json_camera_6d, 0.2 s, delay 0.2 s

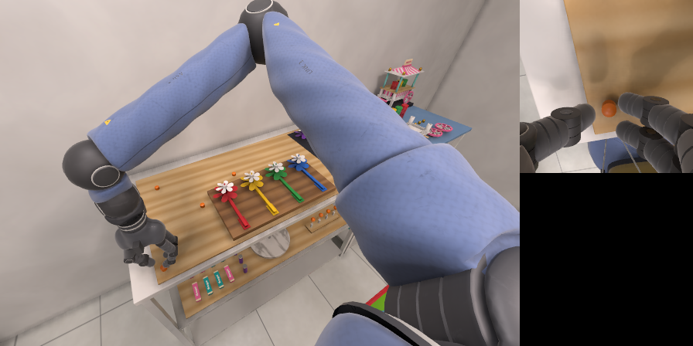R -294 250 622, 0 75 67, 96 -18 21, 21, tips 0 -22 177, 15 21 178, -15 21 178. Base. Head -28 41. Camera 659, 0 -75 -66
{"arm": {"position": [-0.294, 0.250, 0.622], "rotation": [-0.276, -0.641, 0.716, 0.961, -0.181, 0.208], "gripper": 0.021, "thumb": [0.000, -0.022, 0.177], "index": [0.015, 0.021, 0.178], "middle": [-0.015, 0.021, 0.178]}, "base": [0.000, 0.000, 0.000], "head": [-0.484, 0.718]}

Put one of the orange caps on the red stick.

{"arm": {"position": [-0.295, 0.253, 0.623], "rotation": [-0.275, -0.640, 0.717, 0.961, -0.177, 0.211], "gripper": 0.021, "thumb": [0.000, -0.022, 0.177], "index": [0.015, 0.021, 0.178], "middle": [-0.015, 0.021, 0.178]}, "base": [0.000, 0.000, 0.000], "head": [-0.483, 0.718]}
